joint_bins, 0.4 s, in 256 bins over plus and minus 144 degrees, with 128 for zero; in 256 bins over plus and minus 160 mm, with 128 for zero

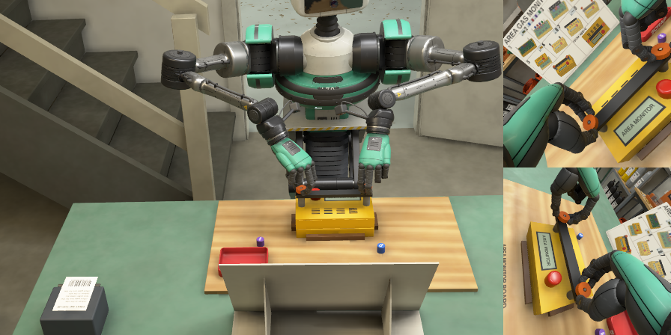R joints 115 48 -106 103 98 -48 5, 537 -84 132, 0 1 -100, 65 76 1, 18, tips 16 30 124, 25 63 125, 6 63 125, -10 41 57, -22 41 52. L joints 115 45 -103 111 69 -63 60, 537 85 131, 0 0 -100, -97 24 0, 18, tips 14 -30 124, 23 -63 125, 5 -62 125, -10 -40 58, -21 -40 52. Torso joints 233. Base. Camera 2077 -64 1151, -85 -8 -53, -6 100 -6

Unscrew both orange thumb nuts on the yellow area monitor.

114 120 145 109 145 105 78 8 128 128 128 128 128 128 128 128 128 128 129 128 128 128 128 129 115 127 121 128 104 166 8 128 128 128 128 128 128 128 128 128 128 127 127 128 127 127 128 128 128 128
